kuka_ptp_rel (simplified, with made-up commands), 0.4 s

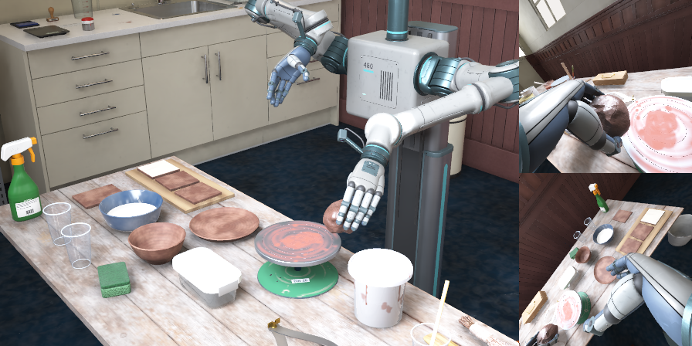R joints 138 49 74 133 56 84 -23, 478 -24 343, 57 69 -44, 45 -71 -54, 93, tips 15 -10 122, 21 103 119, 4 105 123, -13 105 119, -28 101 98. L joints 124 62 46 98 -116 -54 114, 674 348 172, 39 -14 -91, -76 -60 -23, 81, tips 14 -5 122, 21 -104 119, 3 -98 124, -12 -98 119, -28 -96 102. Torso joints 712. Camera 1661 1198 840, -61 -69 -40, -74 67 -3

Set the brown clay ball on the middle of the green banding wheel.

R: PTP_REL {A1 0.09, A2 -0.08, A3 0.09, A4 -0.06, A5 0.12, A6 0.09, A7 -0.06}
L: PTP_REL {A1 -6.60, A2 -12.55, A3 2.02, A4 -7.65, A5 -0.53, A6 5.42, A7 2.38}
L: GRIP(66.0)
